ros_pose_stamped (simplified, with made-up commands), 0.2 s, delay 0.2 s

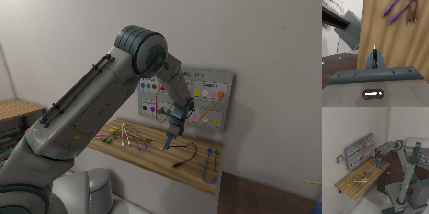R 511 210 79, -30 9 -95, 61 79 -11, 9. Base. Camera 212 -313 487, 42 84 -34, 90 -44 2
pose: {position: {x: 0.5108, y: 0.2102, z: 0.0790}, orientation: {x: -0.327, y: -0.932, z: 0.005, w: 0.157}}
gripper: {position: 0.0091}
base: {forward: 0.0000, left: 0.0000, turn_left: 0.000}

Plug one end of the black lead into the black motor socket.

pose: {position: {x: 0.4933, y: 0.2266, z: 0.1106}, orientation: {x: -0.641, y: -0.759, z: -0.094, w: 0.067}}
gripper: {position: 0.0000}
